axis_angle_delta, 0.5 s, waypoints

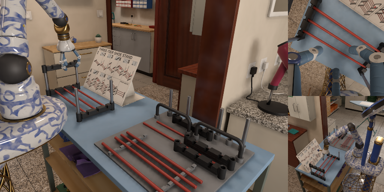R 396 318 1023, 11 8 -99, 5 -100 -7, 62, tips 0 -39 147, 34 19 147, -33 19 147. Base. Camera -102 -852 1366, 62 68 -40, 74 -67 2

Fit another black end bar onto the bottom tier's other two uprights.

position: 2.2 -20.3 -3.4; rotation: -0.21 -0.06 0.98 22.5; gripper: 6.2; thumb: 0.0 0.0 0.0; index: 0.0 0.0 0.0; middle: 0.0 0.0 0.0
base: 0.0 0.0 0.0
